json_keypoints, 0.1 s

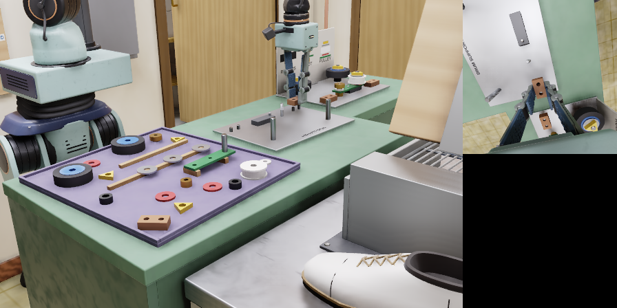R 465 416 50, 1 1 -100, -100 4 -1, 25. Base. Camera 1318 -659 417, -67 65 -36, 71 71 -4
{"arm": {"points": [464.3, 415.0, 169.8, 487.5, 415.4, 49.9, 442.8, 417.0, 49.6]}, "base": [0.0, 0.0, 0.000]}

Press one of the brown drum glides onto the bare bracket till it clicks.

{"arm": {"points": [464.1, 416.0, 166.8, 480.7, 415.4, 46.8, 447.6, 416.5, 46.8]}}
